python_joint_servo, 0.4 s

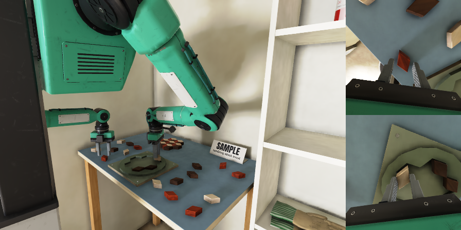R joints 47 -2 -95 80 -133 81 -40, 396 150 56, 1 0 -100, -80 -60 -1, 28. L joints -40 11 13 124 16 -85 48, 200 365 39, 0 0 -100, 79 -61 0, 42. Torso joints 897. Camera -94 -607 452, 60 77 -21, 79 -62 0
right.servo_j([0.820, -0.040, -1.654, 1.396, -2.323, 1.417, -0.690])
right.gripper.move(0.028)
left.servo_j([-0.702, 0.188, 0.226, 2.164, 0.286, -1.490, 0.838])
left.gripper.move(0.042)
torso.move(0.897)

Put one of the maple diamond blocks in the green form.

right.servo_j([0.807, -0.045, -1.665, 1.354, -2.331, 1.382, -0.707])
right.gripper.move(0.000)
left.servo_j([-0.695, 0.183, 0.217, 2.132, 0.278, -1.465, 0.833])
